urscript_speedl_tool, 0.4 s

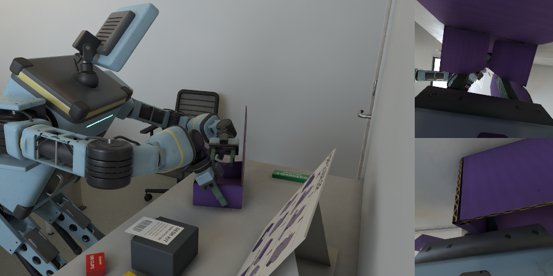R 67 485 950, 53 85 -5, 10 -1 99, 10. L 68 438 1151, -11 33 -94, 99 -3 -13, 57. Base. Camera 510, 1 29 96, 100 -4 0

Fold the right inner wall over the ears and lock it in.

speedl(in_tool([-0.026, 0.003, -0.042, 0.00, 0.00, 0.00]), a=5) # right
rq_move(236) # right
speedl(in_tool([-0.063, -0.006, -0.112, -0.18, 0.18, -0.51]), a=5) # left
rq_move(161) # left
set_base([0.000, 0.000, 0.000])
